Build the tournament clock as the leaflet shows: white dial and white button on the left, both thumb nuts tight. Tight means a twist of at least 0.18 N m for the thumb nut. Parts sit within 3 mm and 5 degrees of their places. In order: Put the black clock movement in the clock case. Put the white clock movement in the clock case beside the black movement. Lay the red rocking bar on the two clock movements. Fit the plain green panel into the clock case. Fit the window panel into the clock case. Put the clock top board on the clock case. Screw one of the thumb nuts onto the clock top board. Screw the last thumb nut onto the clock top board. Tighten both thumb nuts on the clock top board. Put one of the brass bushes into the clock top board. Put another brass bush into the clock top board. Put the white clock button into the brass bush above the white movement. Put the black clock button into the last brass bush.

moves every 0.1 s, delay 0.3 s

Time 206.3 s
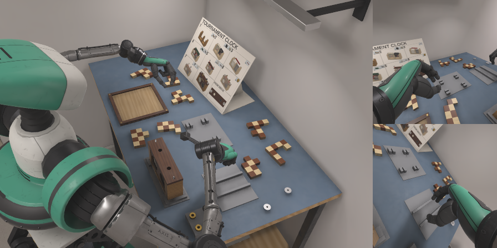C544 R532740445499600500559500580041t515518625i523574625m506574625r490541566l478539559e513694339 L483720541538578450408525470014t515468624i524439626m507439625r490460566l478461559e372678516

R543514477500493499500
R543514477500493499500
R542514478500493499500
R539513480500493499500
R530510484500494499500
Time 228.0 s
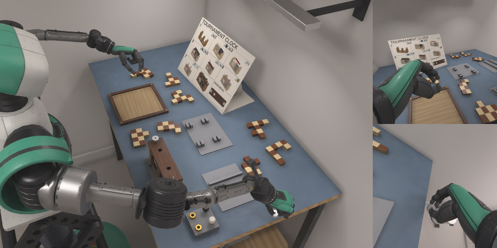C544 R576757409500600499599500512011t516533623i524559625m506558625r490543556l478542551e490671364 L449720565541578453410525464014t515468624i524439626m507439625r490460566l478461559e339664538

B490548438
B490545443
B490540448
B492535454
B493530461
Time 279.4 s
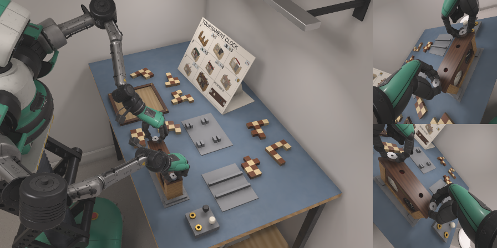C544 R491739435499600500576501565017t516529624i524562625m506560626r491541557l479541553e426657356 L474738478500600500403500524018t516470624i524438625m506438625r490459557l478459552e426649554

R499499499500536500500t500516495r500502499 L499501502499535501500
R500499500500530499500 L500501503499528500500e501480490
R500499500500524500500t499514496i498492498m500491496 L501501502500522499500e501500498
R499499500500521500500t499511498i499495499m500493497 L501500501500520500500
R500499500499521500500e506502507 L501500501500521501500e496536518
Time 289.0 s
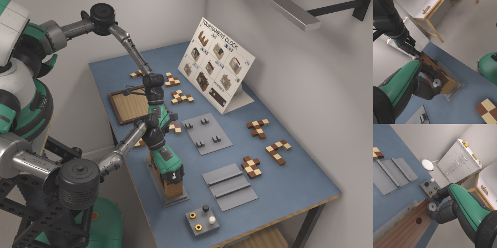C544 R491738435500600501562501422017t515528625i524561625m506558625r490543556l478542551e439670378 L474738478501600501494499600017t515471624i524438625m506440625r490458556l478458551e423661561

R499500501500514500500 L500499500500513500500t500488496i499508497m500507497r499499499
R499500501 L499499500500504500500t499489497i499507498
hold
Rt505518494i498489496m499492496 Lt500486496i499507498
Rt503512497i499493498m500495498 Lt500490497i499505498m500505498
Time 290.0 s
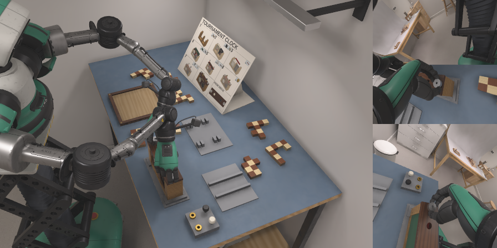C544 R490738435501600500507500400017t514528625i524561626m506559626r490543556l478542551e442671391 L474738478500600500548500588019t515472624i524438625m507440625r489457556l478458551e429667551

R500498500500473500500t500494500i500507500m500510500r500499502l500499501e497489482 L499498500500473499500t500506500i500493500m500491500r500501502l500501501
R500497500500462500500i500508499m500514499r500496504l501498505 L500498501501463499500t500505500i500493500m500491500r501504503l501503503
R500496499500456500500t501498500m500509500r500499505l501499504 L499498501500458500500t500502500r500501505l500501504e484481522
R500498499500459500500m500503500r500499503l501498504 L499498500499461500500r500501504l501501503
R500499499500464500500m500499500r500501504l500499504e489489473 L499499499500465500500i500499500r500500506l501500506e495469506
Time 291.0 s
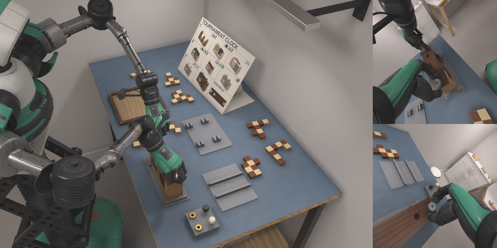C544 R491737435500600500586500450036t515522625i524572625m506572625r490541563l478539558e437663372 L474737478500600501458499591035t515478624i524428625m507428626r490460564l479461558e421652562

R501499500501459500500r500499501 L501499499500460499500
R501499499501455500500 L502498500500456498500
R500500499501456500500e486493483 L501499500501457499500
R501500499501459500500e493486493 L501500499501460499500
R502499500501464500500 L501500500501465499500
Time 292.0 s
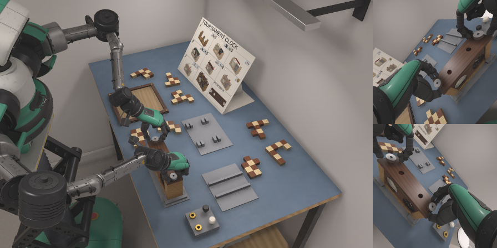C544 R491738435500600499569501572036t515522625i524572625m506572625r490540566l479539560e426656357 L474737479500600500401500487035t515478624i524428625m507428626r490460566l479461559e427663555

R501499500500458500500 L501498499501460500500
R499501502500453500500 L499501500500455501500e511511467
R499501502500450500500 L499501501500453501500e511498464
R499501502500451500500 L500501500501454500500e510489464
R499502501500459500500 L500501499501461500500
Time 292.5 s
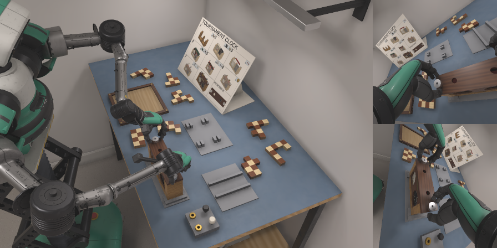C544 R491738435500600499510501599036t515522625i524572625m506572625r490540566l479539560e429669360 L474737478501600500428500431035t515478624i524428625m507428626r490460566l479461559e434667540

R499502500499470500500 L499501499500471501500
R500501500499484500500 L499500500500484501500e501503491
hold
hold
hold
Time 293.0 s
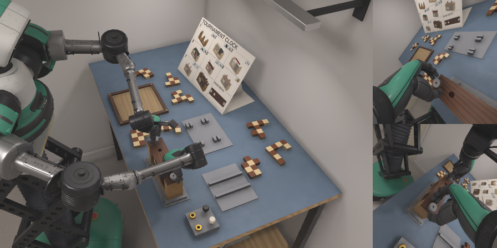C544 R491738436500600501437499578036t515522625i524572625m506572625r490540566l479539560e439673379 L473738478500600500494500400035t515478624i524428625m507428626r490460566l479461559e438668526

R500499500 L500500500
hold
hold
hold
Rt500506500i500496500m500495500 L500500500500500499500t500495500i500505500m500506500
L500500500500501499500
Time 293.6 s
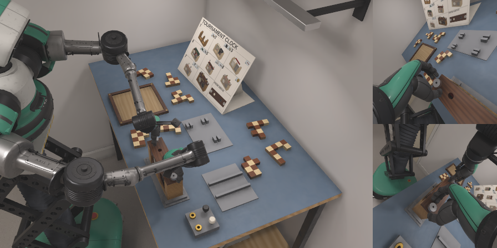C544 R491738436500600500434500575036t515522625i524572625m506572625r490540566l479539560e439673381 L473738478499600500499500400035t515478624i524428625m507428626r490460566l479461559e438668525

Rt500506500i500496500m500495500 Lt500495500i500505500m500506500
R500500500t500505500i500496500m500495500 L500500501t500496500i500505500m500506500
Rt500500499i500496500m500495500 L500500501500501500500t500496500i500505500m500506500
R500500500500501500500i500496500m500495500 Lt500501500i500505500m500506500
R500500501500502500500i500496500m500495500 L500500500500502500500i500505500m500500499
R500500500500503500500i500496500m500500499 L500500500500502500500i500506500
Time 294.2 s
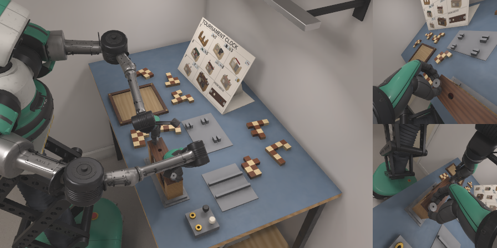C544 R491738436500600500434500575024t515527625i524567625m506566625r490540566l479539560e439673381 L473738478500600500498500400023t515473624i524435625m507435626r490460566l479461559e438668525

R500500499500503500500i500496500m500501499 L500500499500503500500t500498500i500501500m500503499
R500500499500506500500i500501500m500498499 L499500499500506500500t501489497i499504498m499507498r500500499l500500499
R500499500500514500500t501508499i499497499m500494499r500500499l500501498 L499500499500514500500t501484496i498505497m499509497r500500497l501500497
R501499499500524500500t501513497i499495498m500492498r500500497l501500497 L499500500500524500500t501484495i498507497
R501500499500534500500t501510498l501500497e484495467 L500500500500537500500t500484495i499508497m500509496r500500497l501499497
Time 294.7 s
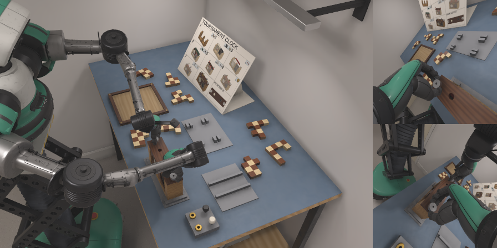C544 R491738436500600500437500577022t515526624i524562626m506563625r490540566l479539560e439674380 L474738479500600500494500400021t515474625i524440626m507437625r490460566l479461559e438667526

R500500499500539500500t501511497i499493497m499493497r500500497l501500497 L499500500500543500500m500509497r500500497l501500498
R500499499500527500500t502513497i498492498m499492497r500500497 L499500501500530500500t499482495i499509497m500510496l500500498e495487519
Rt504515495i498491497m499491496l500500498 L499500501t498480494i498510497m499511496r500500497l500500498
R501499500501502499500t505517495i498490497m500490496r500500497l500500498 Lt497478493i498511496m499511495l500500498
Rt505519494i498489496m500489495l500500498 Lr500499497l500499498
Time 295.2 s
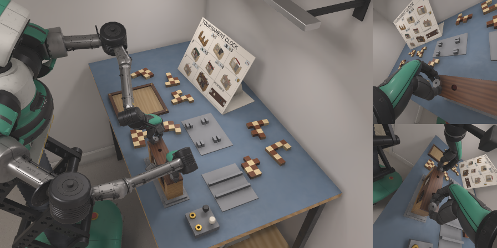C544 R491739436499600499480501598018t514529624i524562625m506560625r490540563l479539557e433672367 L474738478501600500445500416017t517471624i524440625m506439625r490460562l479460556e436663534

Rr500501497l500501498 Ll500499498
Rl500501498 Lt496478492r500499498
R500499499500503500500t505519494 L499500500500503500500
R501499499499517500500r499501499l500501499 L499500500500517501500r500499499l500499499
R501499499499530500500 L499500501500530501500
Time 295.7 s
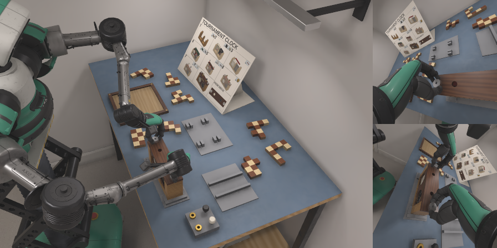C544 R491739436500600500489500599016t514529624i524562625m506559625r490540559l479540553e431672364 L474738478501600500437500422016t518471624i524440625m506440625r490459558l479459552e436661535

R500499499500524500500 L498500501500523500500
R500499499501510500500i497488496m499491496r500501499l500501499 L498500501500509500500t495478492r499499499
hold
hold
L499500501
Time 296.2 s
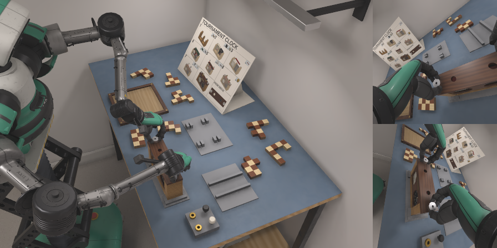C544 R491739436499600499518501598016t514530623i524562625m506559625r490542557l478541552e428670359 L474738478500600500417500444016t518471624i524440625m506440625r490458556l478458551e434659541

Lt494479493r500499500
R500499500500503500500 L499500501500502500500e499496503
R500499499499516500500e496489493 L499500501500516500500e495492512
R500499499499529500500 L499500501500529500500
R499499499500524499500 L498500502500524501500
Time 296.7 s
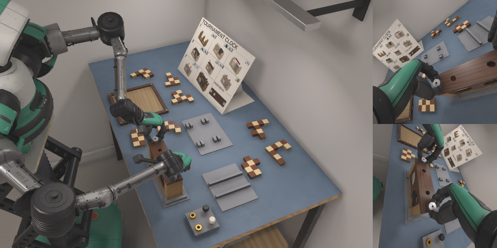C544 R491739436499600500520500598015t514530623i524562625m506558624r490542556l478542551e427670359 L474738478500600500416500446016t517471624i524440625m506440625r490457556l478458551e434659542

R499499500501511499500t506517495i498489496m500494497 L499500502500511500500
R500499500500503500500t507512497i498490497m500497499 Lt493479492
Rt508515496m500496498
Rt508517494i498488496m500495497r500501500
R499499501t507518494i498487495m500494497 Lt492479493
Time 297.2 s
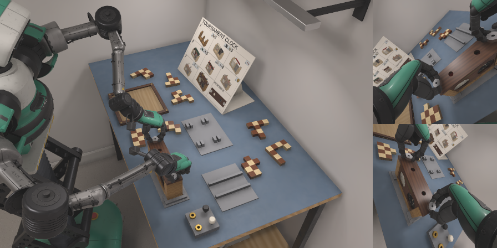C544 R492739435500600500549500587014t513531623i524562625m505557624r490542556l478542551e425665355 L474738478501600500403501474016t518471624i524440625m506440625r490457556l478458551e431656548

R499499501500501500500t507520493i497484495m500492497 L499500502500501501500
R499499501500511500500m500493498 L499501502500511501500
R498500501500525500500 L499501502499524500500e489493518
R497499501500527500500e497497497 L498500502499527500500t491479492
R498499501500516500500t510521493 L499500502500516500500
hold
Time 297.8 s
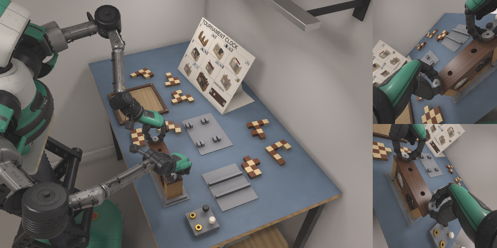C544 R492739435499600500559500581013t512531623i524562626m505555624r490543556l478542551e425664355 L474738478500600500401500485016t517471624i524440625m506440625r490457556l478458551e430656550

hold
hold
R498500501499517500500t512521493e499512500 L499501502500517501500
R498500501499532501500 L499501502500532501500
R498500501500526500500 L499500503499525500500
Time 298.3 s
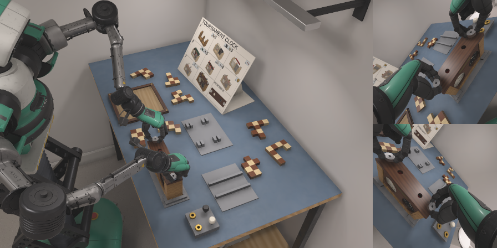C544 R491738435500600500574500568013t511531623i524561626m505555624r490543556l478542551e424663354 L474738478500600500400500504016t517471624i524440625m505440625r490457556l478458551e427653554

Rt514521493 L500500503499511500500
L500500503500503500500
hold
hold
R499500502500517500500t516521493i497484494 L500501503500516501500m501512494
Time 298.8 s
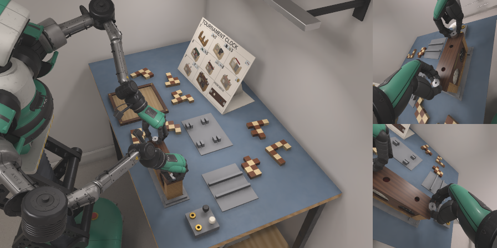C544 R491738435500600500591500542013t510531623i524561626m505556624r490543556l478542551e424667355 L474738478500600499407500536016t518470624i525439625m505440625r490457556l478458551e423652559

R499500502500532500500 L500501503500531501500e493493508
R499500503500526500500 L501500503499525500500e494498507
R499500503 L500500501499511500500t495482494i496514496m500511496
R499499502500503500500
Lt505487497i496515495
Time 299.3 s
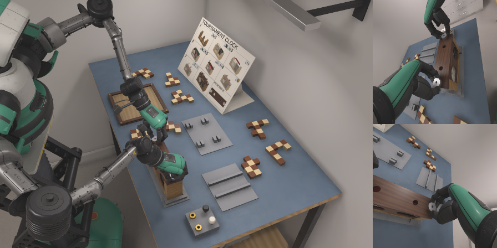C544 R491738435500600501599500516012t509531623i525560625m505556624r490543556l478542551e426669356 L474738479500600500419500559016t513470623i525438625m506440624r490457556l478458551e422650561

Lt507486496i497515494
Rt516522492i496484494m500498499 Lt508485496m500507496
R498500506500501500500e503497504 Lt509484495
R498500505500514501500e509498512 L497500501500492500500
R498500505500530501500 L497500500500483500500t510484495i496515494
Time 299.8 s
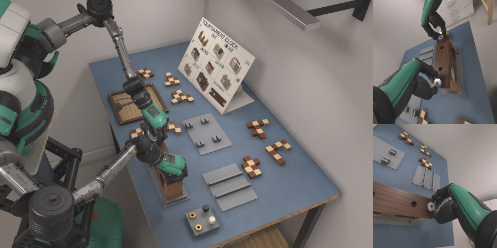C544 R492738434500600500599500511011t511531623i525560625m505553623r490543556l478542551e427670357 L474738478500600500422500563011t506467622i525439625m506443624r490457556l478458551e421650562

R498500506500526500500 L497500500500485500500
R498499507500512500500 Lt512485496m499508496
Rt509520494i498487496m500493497 Lt514485496i496513495m499509496
Lt515485496i496514495
Lt516484495i496515494
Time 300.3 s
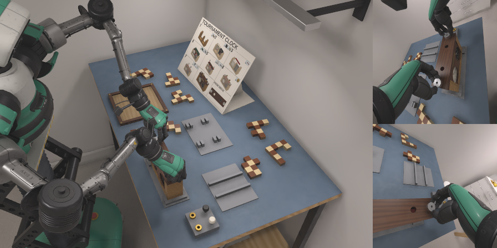C544 R491738434500600500598500481008t508533623i524560625m505552623r490543556l478542551e430670362 L474738479500600500413500549010t505466622i525439625m507442624r490457556l478458551e421653562

Rt510520493i497486495m500492497 Lt517484496i496516494
Lt518484495
R498500505500499500500t510515496i497491497m500498499r500499501l500499501
R497500504500498500500t509501500i499501499m500510501r500498503l501498503 Lt519483495
R497500503500496501500t507489502i499510500m501519502r500497506l501498507
R498500503500495501500t507487502i500511500m500516502r500498508l501498507
R499499503500487500500t509486502i500512500m500514501
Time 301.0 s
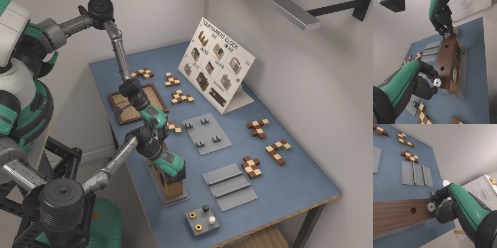C544 R492738434500600500598500479005t506535622i525559626m506550623r490543556l478542551e431671363 L474738479500600500413500549011t506466622i525439625m506442624r490457556l478458551e421653562

R500500501500478500500t507492500i499511500m499506500r500501503 Lt516483494i495519492m499504498
R501501499500466501500t504497500i498508500m500503500r500500502l500500501 Lm500499501
R501501498500457501500t500501500i499502500r500500501e486490482 L499502498500499501500t513485495i496518493m500501500
R501499500501459500500i500497500
R500499503502468500500t498502500 Lt513483494i499516494
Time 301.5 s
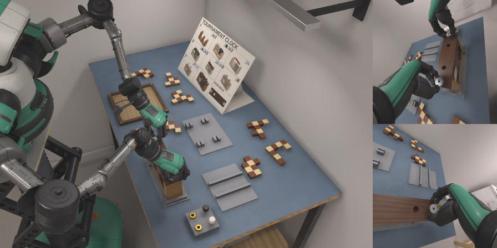C544 R491738436500600500600500499037t516520624i524573625m506572625r490540565l479539559e428670360 L474738480500600500413500549007t513466623i524439626m506450621r490457556l478458551e421653562

R499499505502481500500t499503499i501500500m501501500
R497499506501492500500t500508499i500498500m502500500r500500498l500501499
Rt500509499i500497500m502500500r500500497l501500497
R496499506501498500500t500506499m502500500r500500497l501500497
Rt500506499i500497500m502499500r500500497l501500497
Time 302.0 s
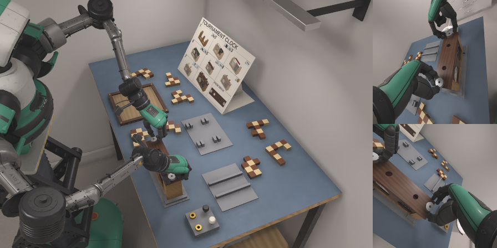C544 R492739433499600499583501556035t516521624i523574625m504568624r490540566l479539559e423667354 L474738479500600500413500549007t512468623i523440625m506451621r490457556l478458551e421653562

Rt500504500r500500497
R496499507t500503500l500501498
R494499509t500509498i500495499m502497499r500501498
R492498512t500511498
R491498513502499500500t501513497i499493499m502495498
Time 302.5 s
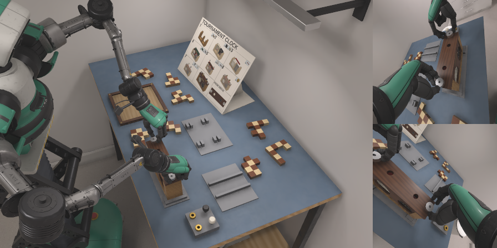C544 R492739433500600499582500557030t516526624i524573625m504567625r490540561l479539556e423667353 L474738479500600500413500549007t513468623i523440625m506451621r490457556l478458551e421653562

Rt502513497m502494498r499501499l500501499
Rt502515496i499493499m502493498
R493501511501499501500t503516496i500492499r500501499
R493501511t503517495i500492498m502492497r500501499l500500499
R492501511501500502500
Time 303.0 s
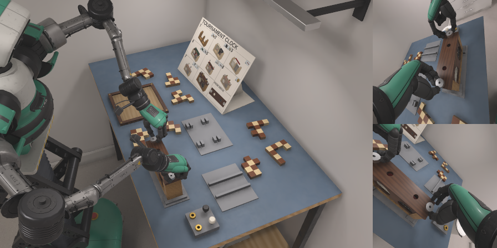C544 R492738434501600500583499556027t514527624i523571625m504567625r490541560l479540554e423667353 L474738479500600501413500549008t512469624i523442625m506451621r490457556l478458551e421652562

R492501511501501502500t506516495i499492498m502492497r500501498l500500499
R492501510501503502500t506517495i499491498m502492497 Lt514480493i498513495m500499500
R491501510501510502500t507517495m502491497l500501499
R492501510501518501500t507518494i499491498m502491496r500500499
R493501510501516501500t509517495 L498502498
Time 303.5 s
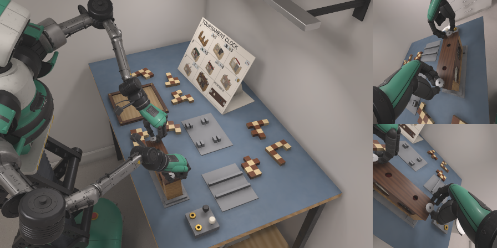C544 R492738434501600500584499554022t510531623i523569625m504565625r490542558l478541553e423667354 L474738479500600500413500549008t512469624i523442625m506451621r490457556l478458551e421652562

R494500509501508501500l500500499e505499505
Rm501493497
R494500509t512514496
Rt512514496
hold
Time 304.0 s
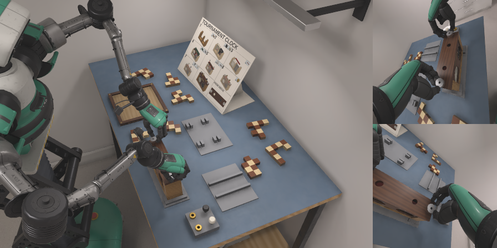C544 R491738434501600500594498534017t504534622i524569625m505563624r490543557l478542551e424668355 L474738479500600500413500549008t513469623i523441625m506450621r490457556l478458551e421653562

hold
R499499501500500500500 L499499501500500500500
hold
hold
L499500499t510483494i497516493
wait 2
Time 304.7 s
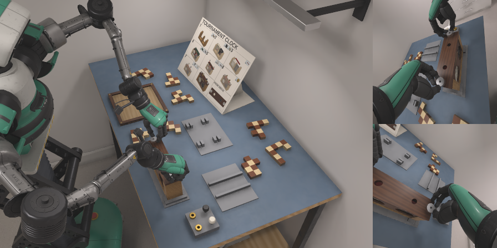C544 R491738434502600501594498534012t506536621i524569625m506557621r490543556l478542551e424668354 L474738480500600501413500549008t515467623i524440625m506450621r490457556l478458551e421652562

hold
hold
hold
hold
hold
hold
hold
hold
hold
hold
hold
hold
hold
hold
hold
hold
hold
hold
hold
hold
hold
hold
hold
hold
hold
hold
Lt510484495
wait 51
Lt509484495i497517493
hold
hold
hold
hold
hold
hold
hold
hold
hold
hold
hold
hold
hold
hold
hold
R499499502499501501500m500501500 L499499499t508485495i497515494
R500498501499501502500t510509497i499493498m500503501r500500501l501500501 L499498499t504493499i498507498
R500498500t509497501i499498500m501510503r500500503 L500498500t500501500i499500500
R500497499500500501500t507487503i500504501m501515504r500497506l501497505 L500497500t500501500i500499500m500499500
R500497499t506484503i500505501m501514503r500498507l500498505 Lt501502499i500499499m500498500
R499496499t507484502 Lt501502500i500498500m500497501
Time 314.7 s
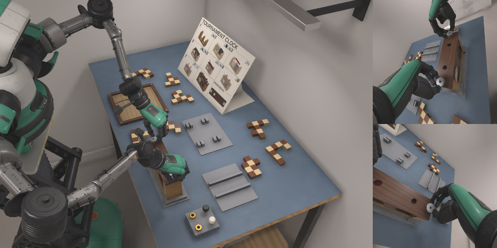C544 R492738434501600500594499534013t507536621i524569625m506558622r490543557l478542551e424668354 L474737480500600501413500549009t514468624i524439625m506450621r490457556l478458551e421652562

R500496499t504491501i500502500r500501503l500500502 L500498500t501504500i500497500m500495501
R500496499t501498500r500500502l500500502 Lt501510501i500492500m500485503r500502503l500502504
R500497500t500502500 L499498499t501510501i500488499m500481503r500501503l500501503
R500498500l501500502 Lt500507500i499492499m500484502r500502506l501502505
R500498500 Li499497500m500492501r500501504l501500503
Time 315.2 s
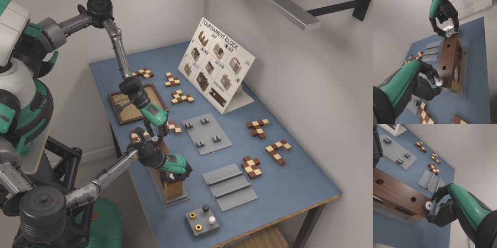C544 R492737433500600500594500534042t516517625i524574626m507574626r490541565l478539557e424667354 L475736480500600500413500549018t515472624i524434626m506445622r490457556l478458551e421652562

Lm500497501l500500503
Lr500500502l500500502
Li500501500m500499500r500500502
Lr500500502l501500501
Lr500500502l501500501
hold
